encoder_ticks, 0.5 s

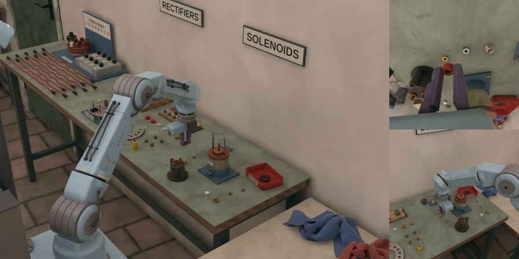R joints -24 45 -2 74 -18 71 92, 628 236 80, 0 -1 -100, 100 0 0, 17. Torso joints 488. Camera -399 -1164 1080, 53 70 -48, 79 -61 -1
1777,2561,2024,2895,1839,2860,3092,17,488

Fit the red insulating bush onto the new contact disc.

1849,2501,2007,2818,1784,3033,2945,10,488
